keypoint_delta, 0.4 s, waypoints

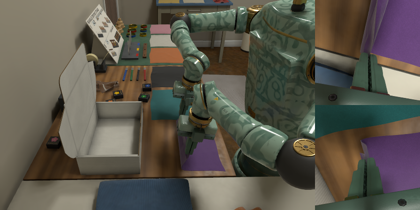R 97 569 777, -18 98 0, 98 18 0, 2. L 101 568 565, -16 99 0, 99 16 0, 2. Base. Camera 648, 0 57 82, 100 0 0

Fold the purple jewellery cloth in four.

R548505499488496500479497500 L549505500478497500487496500 B500500500
